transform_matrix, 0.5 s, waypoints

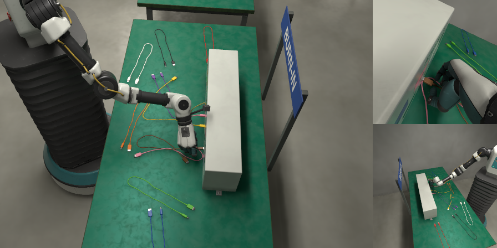R 389 -653 37, 27 -16 -95, -52 -86 0, 9, tips 17 30 107, 18 64 108, 6 43 74, -10 40 66, -21 40 59. Base. Camera -49 -1307 1344, 29 50 -82, 88 -47 3
matrix: 0.815 -0.515 0.266 0.389 -0.490 -0.857 -0.158 -0.653 0.309 -0.002 -0.951 0.037; gripper: 0.009; thumb: 0.017 0.030 0.107; index: 0.018 0.064 0.108; middle: 0.006 0.043 0.074; ring: -0.010 0.040 0.066; little: -0.021 0.040 0.059
base: 0.000 0.000 0.000

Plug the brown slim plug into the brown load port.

matrix: 0.822 -0.515 0.243 0.388 -0.495 -0.857 -0.144 -0.654 0.282 -0.002 -0.959 0.035; gripper: 0.000; thumb: 0.017 0.035 0.107; index: 0.019 0.056 0.108
